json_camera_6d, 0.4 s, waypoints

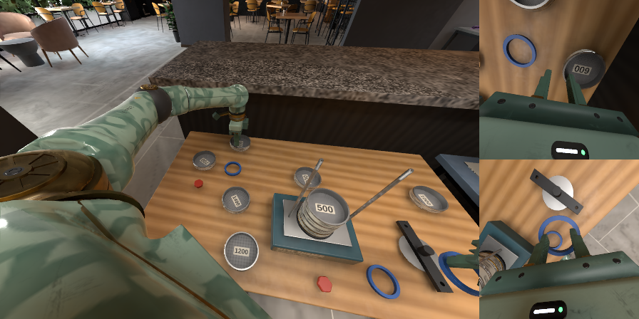R 475 234 330, 19 51 84, 70 53 -48, 41. L -9 -88 735, 0 68 73, 16 -72 67, 30. Base. Camera 577, 0 -67 -74
{"right": {"position": [0.475, 0.234, 0.330], "rotation": [0.687, -0.680, 0.255, 0.701, 0.529, -0.479], "gripper": 0.041}, "left": {"position": [-0.009, -0.088, 0.735], "rotation": [-0.987, -0.118, 0.111, 0.162, -0.724, 0.670], "gripper": 0.030}, "base": [0.000, 0.000, 0.000]}

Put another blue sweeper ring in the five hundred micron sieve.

{"right": {"position": [0.379, 0.185, 0.317], "rotation": [0.574, -0.750, 0.329, 0.804, 0.440, -0.400], "gripper": 0.044}, "left": {"position": [-0.007, -0.093, 0.745], "rotation": [-0.987, -0.117, 0.111, 0.161, -0.733, 0.661], "gripper": 0.030}, "base": [0.000, 0.000, 0.000]}
